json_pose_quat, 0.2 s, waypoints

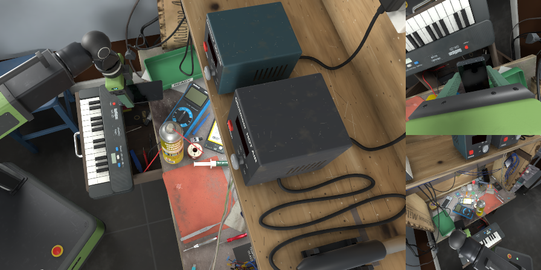R 268 627 68, 14 10 -99, -60 80 0, 73. Camera 711 268 1024, -16 35 -92, 86 52 5
{"arm": {"position": [0.268, 0.627, 0.068], "rotation": [0.081, -0.314, 0.946, 0.029], "gripper": 0.073}}

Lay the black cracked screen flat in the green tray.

{"arm": {"position": [0.281, 0.670, 0.065], "rotation": [0.037, -0.413, 0.910, 0.012], "gripper": 0.068}}
